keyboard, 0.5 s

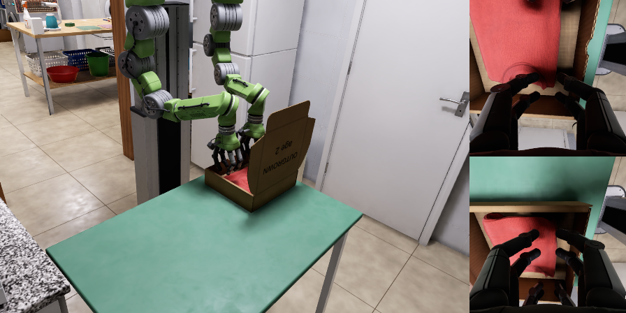R 23 671 1135, 8 100 0, -73 6 68, 25, tips 19 -20 147, 18 20 146, -18 21 147, -18 -21 147. L 117 672 1237, 0 100 -8, -73 5 68, 26, tips 18 21 147, 18 -21 147, -18 -20 147, -18 21 147. Base. Camera 747, 4 48 88, 100 -7 0

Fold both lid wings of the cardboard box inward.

R> r58 s7 k5 l5 x1 L> d11 r59 w5 k5 l5 x1
